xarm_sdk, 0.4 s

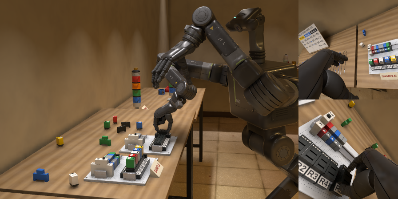R 413 -152 58, -5 -17 -98, 90 -44 4, 16, tips 15 24 124, 15 65 126, 7 45 63, -10 43 56, -22 42 50. L 486 233 337, 0 0 -100, -100 0 0, 96, tips 15 12 123, 21 -106 124, 4 -106 125, -13 -107 122, -28 -104 102. Base. Camera 814 1244 502, -23 -95 -20, -97 24 -3
right.set_servo_cartesian([412.7, -151.6, 58.2, 178.0, 10.2, 63.7])
right.set_gripper_position(144)
right.move_thumb(14.8, 23.5, 124.1)
right.move_index(15.1, 65.1, 125.7)
right.move_middle(6.6, 44.6, 62.8)
right.move_ring(-9.9, 42.8, 55.6)
right.move_little(-21.9, 42.2, 50.5)
left.set_servo_cartesian([486.0, 232.7, 337.2, 180.0, -0.1, -90.0])
left.set_gripper_position(850)
left.move_thumb(15.1, 12.0, 123.1)
left.move_index(21.1, -105.7, 124.2)
left.move_middle(4.0, -106.2, 125.3)
left.move_ring(-12.5, -106.9, 121.5)
left.move_little(-28.1, -104.4, 102.2)
base.move(0.0, 0.0, 0.0)

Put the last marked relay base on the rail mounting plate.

right.set_servo_cartesian([415.5, -146.3, 36.4, 178.0, 10.2, 63.8])
right.set_gripper_position(9)
right.move_thumb(15.9, 38.8, 120.5)
right.move_index(17.4, 49.8, 121.3)
right.move_ring(-10.2, 42.2, 55.9)
right.move_little(-21.5, 42.2, 50.4)
left.set_servo_cartesian([486.0, 233.4, 337.1, 179.9, -0.1, -90.0])
base.move(0.2, 0.1, 0.0)
